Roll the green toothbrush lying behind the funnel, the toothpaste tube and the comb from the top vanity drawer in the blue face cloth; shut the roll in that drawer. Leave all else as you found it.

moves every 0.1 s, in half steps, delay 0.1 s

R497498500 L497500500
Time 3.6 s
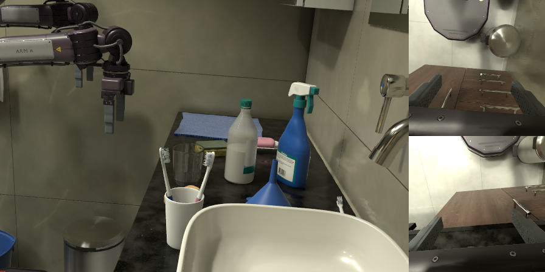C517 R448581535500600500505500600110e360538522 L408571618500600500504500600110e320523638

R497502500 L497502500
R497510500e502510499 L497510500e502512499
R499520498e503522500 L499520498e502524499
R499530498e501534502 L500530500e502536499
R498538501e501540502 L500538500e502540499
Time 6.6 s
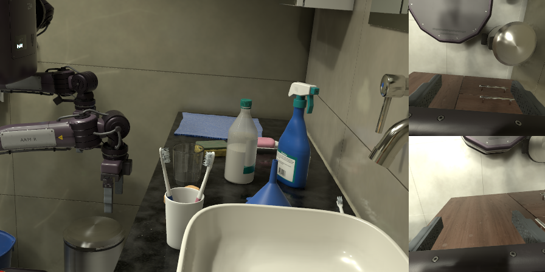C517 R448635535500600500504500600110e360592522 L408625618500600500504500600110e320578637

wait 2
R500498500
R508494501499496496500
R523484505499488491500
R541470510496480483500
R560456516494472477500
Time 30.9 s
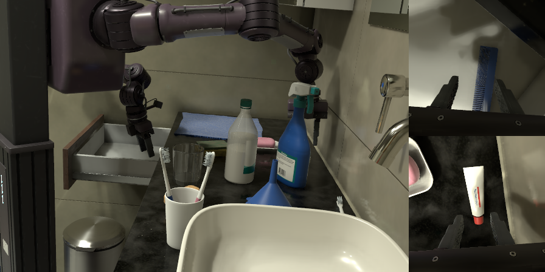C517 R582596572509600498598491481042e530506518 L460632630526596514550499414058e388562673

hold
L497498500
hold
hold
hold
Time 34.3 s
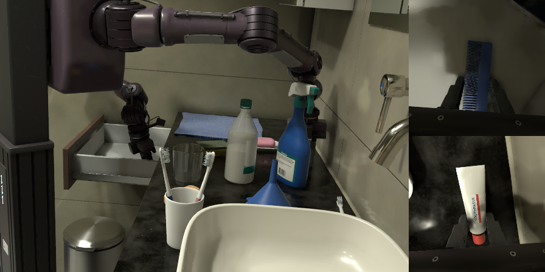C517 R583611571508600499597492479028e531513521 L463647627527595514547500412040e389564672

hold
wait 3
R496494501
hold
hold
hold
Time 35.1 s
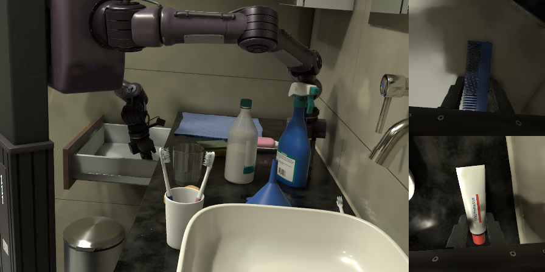C517 R582610571508600498597492479027e531513521 L463647627527595514547500412039e389564672

L479480512496498498500
L461456525489496495500
R496496501 L458430535485492489500
L463412538481486484500
L472404537478482483500
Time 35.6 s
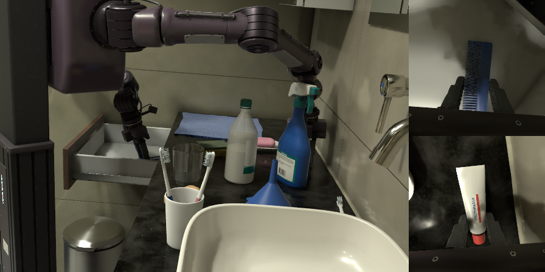C517 R582610572508600498597492479027e531513521 L456635633532594508551490415039e378556677

L481402536478480483500
L501404536477476485500
L521408537476474490500
L542414539477472495500
L559422539480470499500
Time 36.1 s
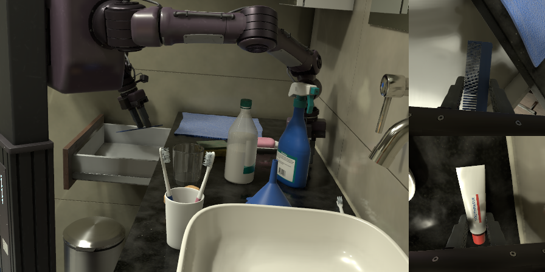C517 R582610572508600498597492479027e531513521 L456609643544590496565465432039e360537681

L571430538482468503500e569506522
L577440536485468506500e588510521
L585462530491468511500e620506518
L592484526500468517500e644490513
L596496525506468518500e653462502
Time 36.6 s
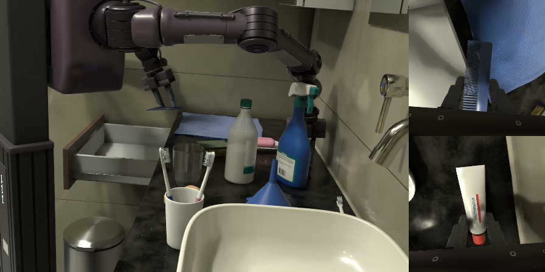C517 R582610572508600498597492479027e531513521 L478595653540592496584462460039e380537686

L596498525508468519500e651442488
L595500526510468517500e644436471
L592502526513470518500e635436456
L573516524517474520500e628440441
R496494501 L551532520521478522500e618458428
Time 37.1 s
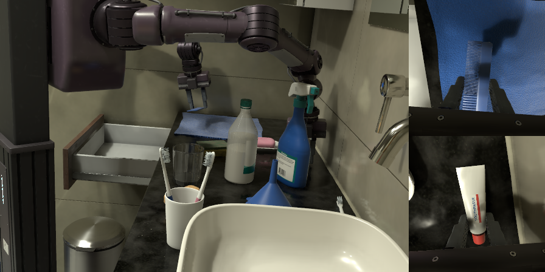C517 R582610572508600498597492479027e531512521 L504595660520597514597482485039e420522680

R492468506500496497500 L536544516521484522500
R484438516501492494500e500488500 L528548512518488519500e591488414
R465430534503488493500e495466493 L511548509514494512500e564488435
R448434554506484491500e496460501 L503534505508498504515e532500462
R437446574506482491500e498474514 L496522501e512508482
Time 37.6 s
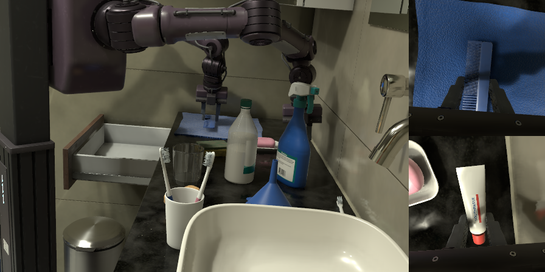C517 R578599577512599501598488486027e530508518 L513607663501595531600500495039e445515661

R436466582505484494500e500486532
R438482588505488494500 L497502500
R439488590507490495500
R442494591508492497500
R446498593508494497500
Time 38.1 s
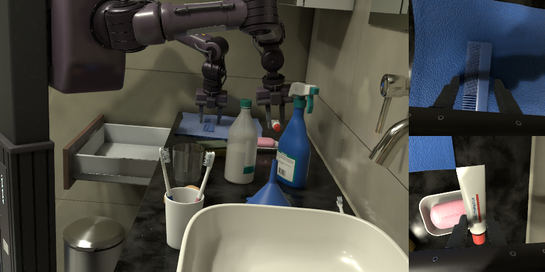C517 R562592600518598508598483497027e530503524 L513609663501595531600500495054e446515659

R448500596507498500500
R450504599507500503500 L492496503
R450506599505500504500 L477486509497502500500e484476516
R448508596505502504500e476512588 L457476518494504499496e463464538
R440508592505502504500 L433472530492506499500e440468560
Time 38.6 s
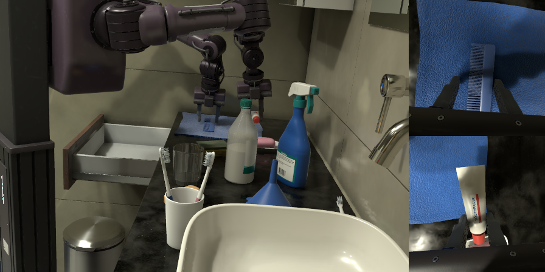C517 R549593627516598514599484498027e527505544 L510608665502595530600500494054e444513661

R435510588502502503500 L419474538489506498500
R429512583501502504500 L412476535487504499500
R424512576499502506500 L414472531486502500500
R423512572498502504500 L414470527488500501496e416470540
R421518566498502504500 L411470526491498504500e422464528
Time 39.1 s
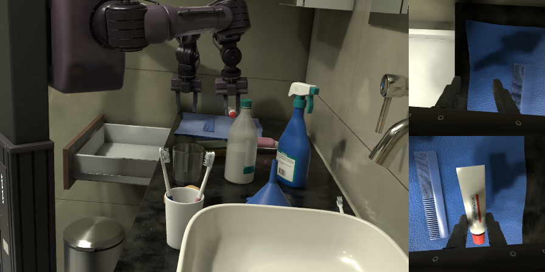C517 R530597651512598514599489496027e518509567 L488600674504598519600498490046e422506679

R423524557498500504500 L411474526493496505496e421474524
R432530549498500504500 L413478525495494503500
R458534530 L419490521495494503496
R483532510500500500512 L430502515
R499518498 L462504505
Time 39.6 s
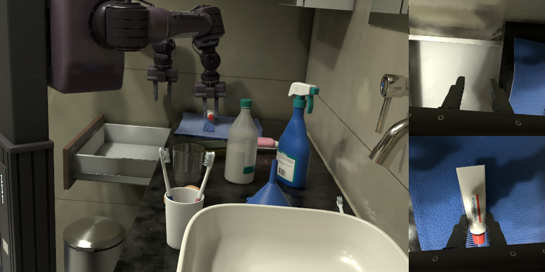C517 R513605664509599511600491495027e502516584 L465596681501599513600500495038e399500686

R501504494 L489500498
hold
hold
L499498498500498500497
L499498498500498500497
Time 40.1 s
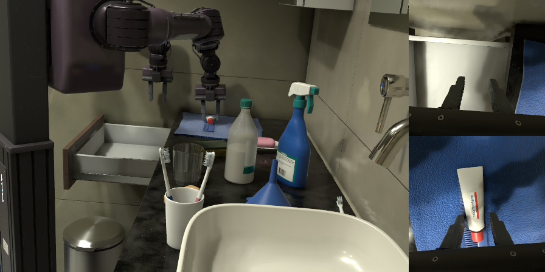C517 R514607664509599512600492495039e501517584 L462596682501599513600500495038e394501686

hold
hold
hold
hold
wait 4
R501500492 L499498496
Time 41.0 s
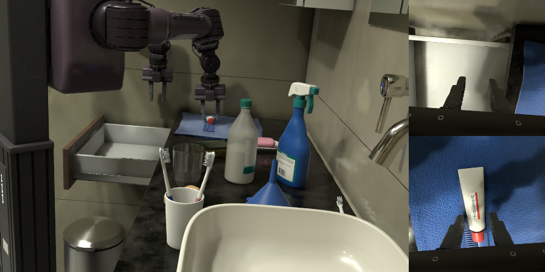C517 R514607664509599512600491495039e501517584 L462596682501599513600500495035e394501686

R500500490 L501496494
R500498493
hold
hold
R502466486
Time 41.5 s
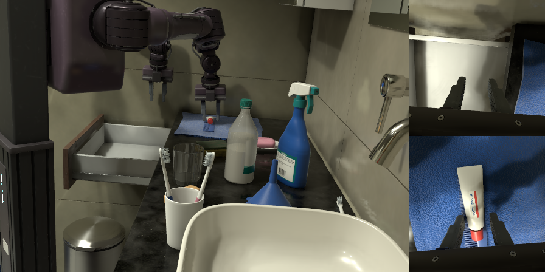C517 R514607664509599512600491495039e502517584 L462596682501599513600500495035e394501686

R506434474
R516422450506500501500
R522426431512502504496 L499498496
R525428421519504506500
R524430419522504507500
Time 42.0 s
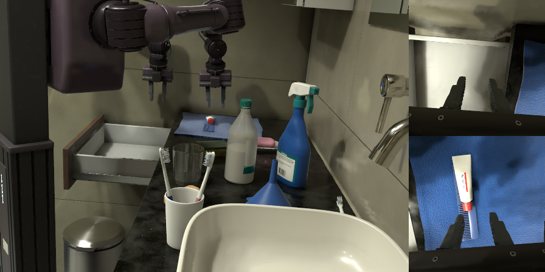C517 R518590652508598518600493494039e515508570 L462596682501599513600500495035e394501686

R524432419523506505500
R522434421523506505500
R523436418521504505496
R523436415520504503500
R523436415520504501497e502498376
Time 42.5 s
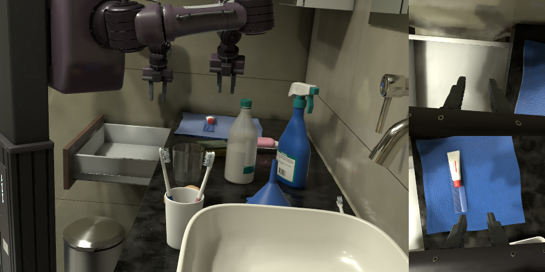C517 R524571631505592539599499488031e529504534 L462596682501599513600500495035e394501686

R523438415519504499500e491498377
R522440413518504497500e480504379
R519440413518504494500
R518442411517502493500
R518444408514502492500
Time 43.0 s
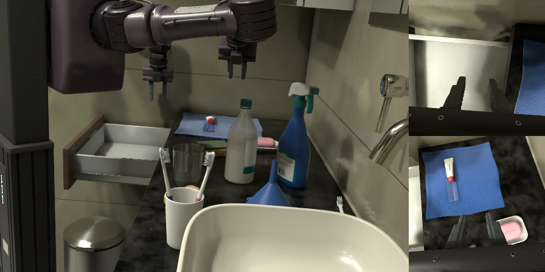C517 R530554607510583555599498484028e525505499 L462596681501599513600500495035e394501686

R517448407512502489500
R513452405511502487500
R511456401508500487500
R510462400506500484500
R510474397504500482500
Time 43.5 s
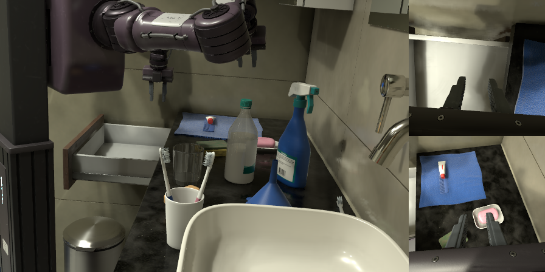C517 R535541581520575563598488483028e509513471 L462596681501599513600500495035e394501686

R511482394503500483500
R511494391501502484500e412550452
R512506393500502486500e405540460
R516520395495502486500e396518464
R522528396494502487500e403506473
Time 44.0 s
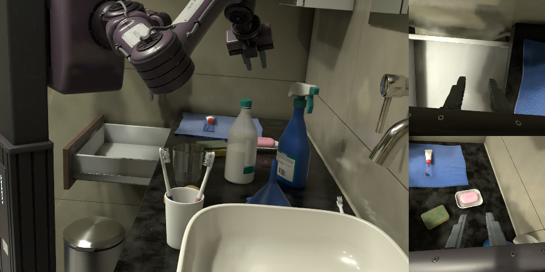C517 R538540552532570564595474481028e482526455 L462596681501599513600500495035e395501686

R527536400492504489500e410490480
R532540404490506490500
R536544406488506494500
R540548408485506496500
R542552411483508500500e496482498
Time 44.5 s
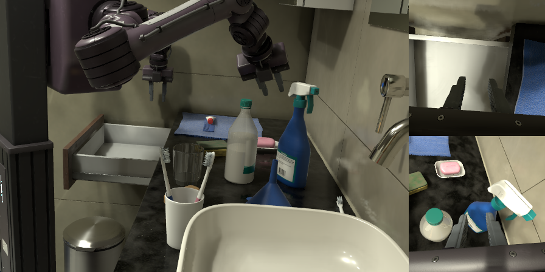C517 R547551525541572556591464480028e459525450 L462596681501599513600500495035e395501686

R542554411482508503500e509484499
R545554414479508505500e524480500
R546554416477510509500e540476501
R548558419475510513500e554466501
R549560421473510514500e560452509
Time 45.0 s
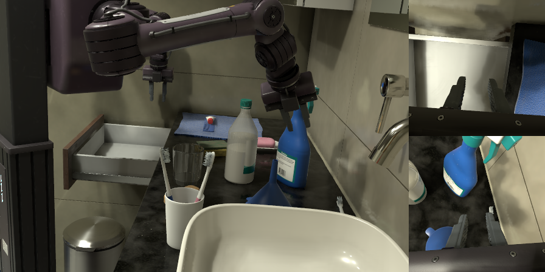C517 R560566501540583538592465480028e462520450 L462596681501599513600500495035e395501686

R550562425473508517500e574458514
R549562428472508520500e592470526
R550568432471506521500e600478534
R548574439471504521500
R541570454479504515500
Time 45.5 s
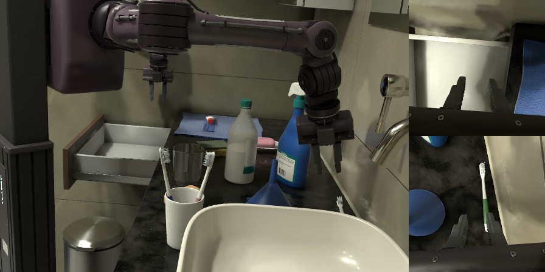C517 R575585480525596513596478482028e483510455 L462596681500599513600500495035e395501686

R530564469489502508500
R514538485
R503510498
hold
hold
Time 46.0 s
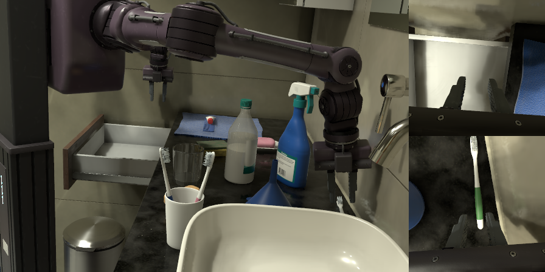C517 R580596474519598506597482483028e495512461 L462596681501599513600500495035e394501686

R498498501
hold
R498498504
R497498507
hold
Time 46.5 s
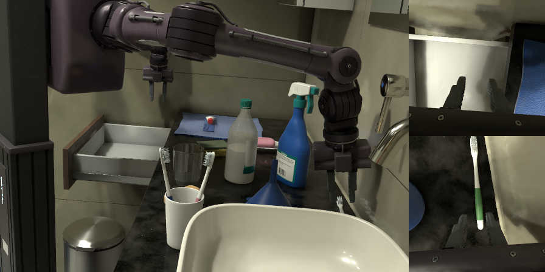C517 R581596475519598505597482483028e495512461 L462596681500599513600500495035e395501686

hold
R497502500
R505524497
R511546495500502500500
R512552496
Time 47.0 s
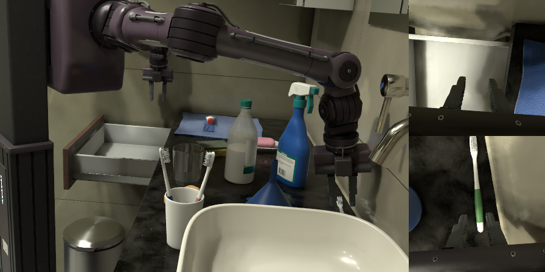C517 R581600475519598505597482482028e496513461 L462596681501599513600500495035e394501686

R509546499
R504532499
R500520500
R500508500
R498502501
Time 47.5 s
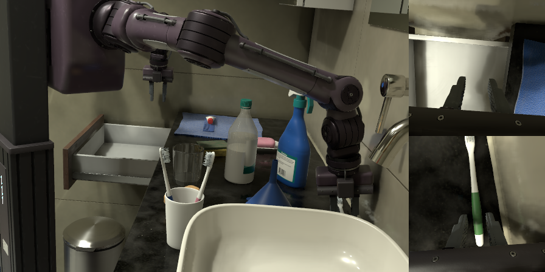C517 R584610474519598505597482482028e501515464 L462596681500599513600500495035e394501686

hold
R498500501500500500496
hold
hold
R498498501499500498496
hold
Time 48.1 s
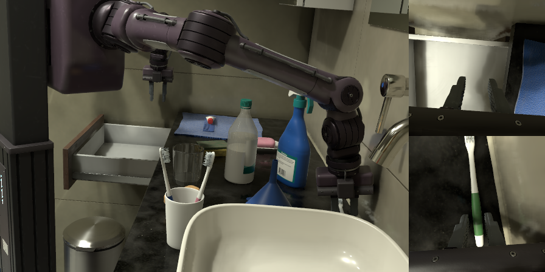C517 R584610474519598505597482482024e501516465 L462596681500599513600500495035e395501686

R497498500500500500496
hold
R497498502502500499496
hold
R497498500500500500496
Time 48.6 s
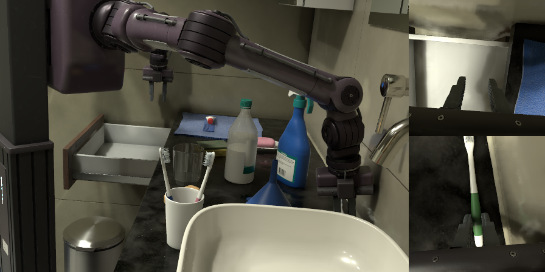C517 R584610474519598505597482482015e501515464 L462596681500599513600500495035e394501686

hold
hold
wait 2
R496498501
hold
hold
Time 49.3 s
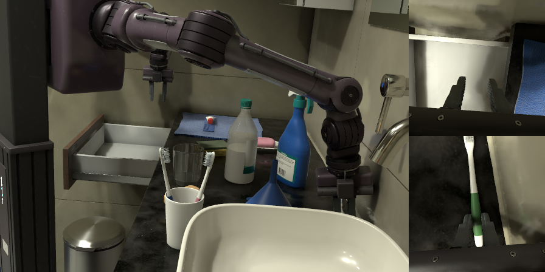C517 R584610474519598505597482482014e501515464 L462596681500599513600500495035e394501686

hold
R484466502503500498500
R469434505509498496500
R455414505515496494500
R443406509521496492500e425476463
R438404510527494490500e409482462
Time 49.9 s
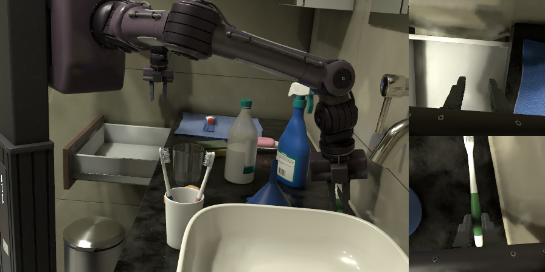C517 R578599475522597511596480482014e492510459 L462596681500599513600500495035e394501686

R436406511529492489500e410484470
R438406520527492490500e416488479
R440406530529492492500e425498484
R445406544529490492500e437502491
R450408558528490495500e451508493
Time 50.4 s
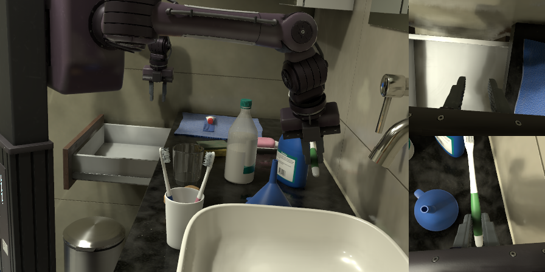C517 R562574480529589536595476482014e467507451 L462596681500599513600500495035e395501686

R455416571527492496500
R463424583525492497500
R469436595522492497500
R475446603520492498500e505534497
R479452605518492497500
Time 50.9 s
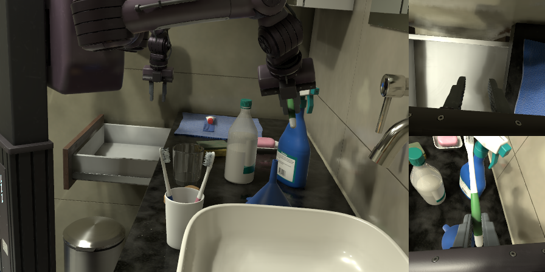C517 R551553500530576557596475484014e456510450 L462596681500599513600500495035e395501686

R478454604518494497500
R476456605516494498500
R475460606513494498500
R475476606e544520503
R473492607500498500500e556512507
